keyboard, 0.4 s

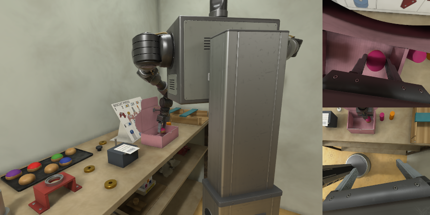R 390 71 1090, -41 91 10, 24 0 97, 110. L -11 385 1175, -19 98 10, 51 1 86, 51. Base. Camera 440, -1 18 98, 100 3 0

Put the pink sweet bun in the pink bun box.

L> a1 f24 w1 z11
